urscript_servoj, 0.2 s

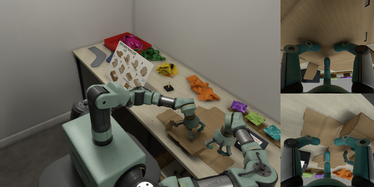R joints 95 32 -99 86 -111 89 122, 583 -146 90, 7 13 -99, 7 99 14, 40, tips 0 -29 132, 24 14 132, -24 14 133. L joints 71 17 -76 79 -147 92 122, 632 29 8, 29 -17 -94, 4 99 -17, 40, tips 0 28 133, 25 -14 132, -24 -14 133. Torso joints 328. Base. Camera -149 -433 984, 48 61 -63, 80 -60 3
servoj([1.6613, 0.5521, -1.7311, 1.5065, -1.9312, 1.5594, 2.1311]) # right
rq_move(183) # right
set_thumb([0.000, -0.029, 0.132]) # right
set_index([0.024, 0.014, 0.132]) # right
set_middle([-0.024, 0.014, 0.133]) # right
servoj([1.2437, 0.2915, -1.3231, 1.3766, -2.5658, 1.6008, 2.1255]) # left
rq_move(183) # left
set_thumb([0.000, 0.028, 0.133]) # left
set_index([0.025, -0.014, 0.132]) # left
set_middle([-0.024, -0.014, 0.133]) # left
set_torso([0.328])
set_base([0.000, 0.000, 0.0000])

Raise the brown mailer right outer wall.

servoj([1.5914, 0.6444, -1.7160, 1.4212, -1.8822, 1.4780, 1.8987]) # right
rq_move(182) # right
set_thumb([0.000, -0.028, 0.132]) # right
servoj([1.2235, 0.2933, -1.3203, 1.3705, -2.5632, 1.5837, 2.1247]) # left
rq_move(166) # left
set_thumb([0.000, 0.034, 0.137]) # left
set_index([0.032, -0.015, 0.135]) # left
set_middle([-0.024, -0.014, 0.132]) # left
